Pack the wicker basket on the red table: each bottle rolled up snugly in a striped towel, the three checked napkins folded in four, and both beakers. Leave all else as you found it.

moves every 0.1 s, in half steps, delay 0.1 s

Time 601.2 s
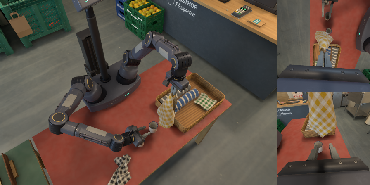C554 R510756368569550552560500420036e396711358 L544697393500600500439500579002e520665463

hold
hold
B497499500
B487496500
B473492501
B461488501
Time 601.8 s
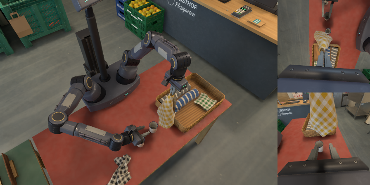C554 R508757370569550553560501420036e394711360 L542698395500600500439500579002e518665465

L493496507500502498500 B451484501
R498498502 B445483501
B444483501
B446483501
B452485501
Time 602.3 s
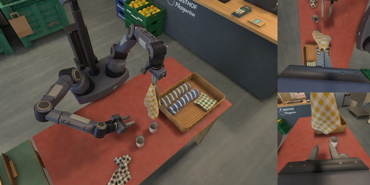C554 R481756389569550553561500421036e367711379 L515697415501600500439500579002e490665485

B464489500
B475492500
B489496500
L504500500
hold
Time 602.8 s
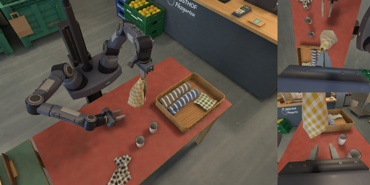C554 R471756396569550553561500420036e357711386 L505697422501600500439500579002e480666491

hold
hold
hold
hold
hold
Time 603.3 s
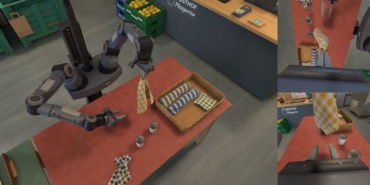C554 R472756396569550553561500420036e357711386 L505697422501600500439500579002e480665491

hold
hold
hold
hold
hold
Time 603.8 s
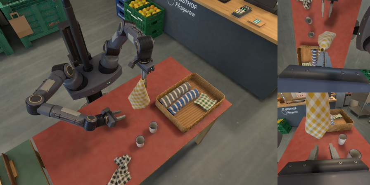C554 R472756396569550553561500421036e357711386 L505697422501600500439500579002e480665491

hold
hold
hold
hold
hold
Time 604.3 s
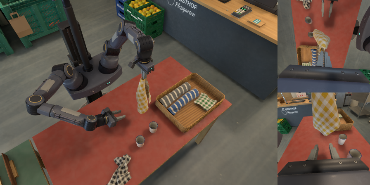C554 R472756396569550553561500421036e357711386 L505697422501600500439500579002e481665491

hold
hold
R500498504 L500498504500504500500
R502496504500500498500 L498498504500508500500
R504496504 L498500504500514500500
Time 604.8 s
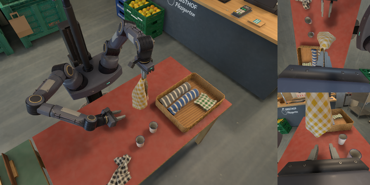C554 R472756396569549553561500421036e357711386 L505697422500600500442500581002e481665491

R503496506502500498500 L498500504500520500500
R505494507502500496500 L498500504500526500500
R505492507502500496500 L498500504500530500500
R505492509502500496500 L498500504500530500500
R507494509505500494500 L497500506500530500500
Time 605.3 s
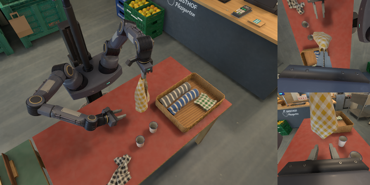C554 R473754397570546554561500421036e357712385 L505698422501600500463500593002e481665492

R507494509 L497500506498530500500
R507492507502502496500 L496498504498532500500
R507492509503500494500 L495498506500532500500
R505494509503500494500 L497500506500530500500
R505494507502500496500 L498500504500530500500
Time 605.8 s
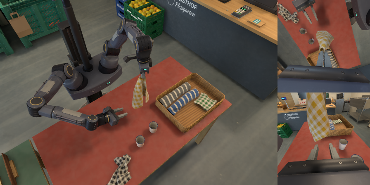C554 R475753399573541555560500420036e358715385 L504698423501600500492500600002e482665494

R507492509502500496500 L496500504500530500500
R507492509502500496500 L496500504500530500500
R507492509504500496500 L497500506500532500500
R505492509505500494500 L497500506500532500500
R505494507 L498500504500530502500
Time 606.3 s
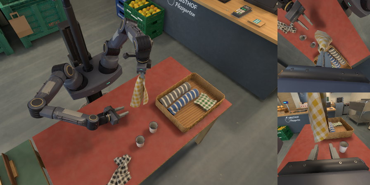C554 R477751401574536556560500420036e358718384 L503698423501600500522500598002e483665495

R505494507502500496500 L498500504500530502500
R507492509502500496500 L498500504500530500500
R507492509503500494500 L496498504500530500500
R507492509503500494500 L496498504500532500500
R505494507502502496500 L496500504500532500500
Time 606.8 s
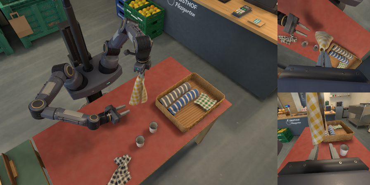C554 R479750402576532557560500420036e359720384 L502698423500600500550500587002e483665495

R505494507502502496500 L497500506500530500500
R505492507504500496500 L497500506500530500500
R507492509504500496500 L498500504500530500500
R507494509502500496500 L496500504500528500500
R503494506500500496500 L498500504500522500500
